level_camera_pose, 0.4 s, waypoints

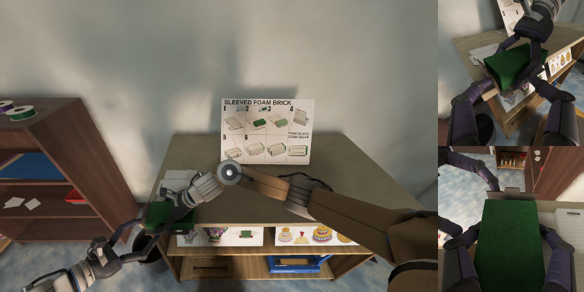R -196 533 291, -71 70 0, -1 -1 100, 86, tips 0 -52 146, 0 51 146. L -221 511 234, 56 31 77, 81 0 -59, 67, tips 0 41 146, 0 -42 147. Base. Camera 550, 0 62 79, 100 0 0
R451633323429570500499499600086t500500500i500500500 L445628308556531577581500441067t500500500i500500500 B500500500

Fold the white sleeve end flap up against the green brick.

R451635323429570499499501600088i500502502 L440632307556531576580500441065i500501500
